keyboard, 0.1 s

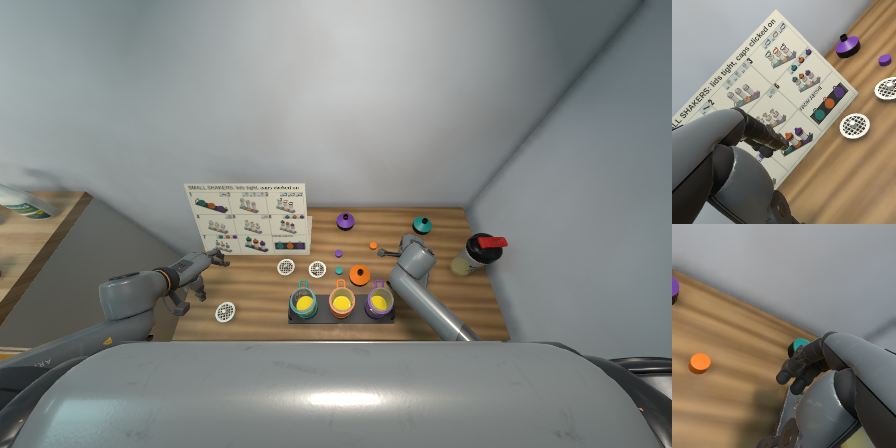R 230 718 322, 0 100 0, 40 1 92, 56, tips 17 11 124, 27 83 125, 6 83 125, -13 40 66. L -351 626 208, -1 100 0, -27 -1 -96, 94, tips 17 10 123, 28 -99 126, 6 -103 124, -13 -40 67. Base. Head 0 58. Camera 1649, 0 85 53, 100 0 0

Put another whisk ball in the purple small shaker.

R> d17 f6 w8 e4
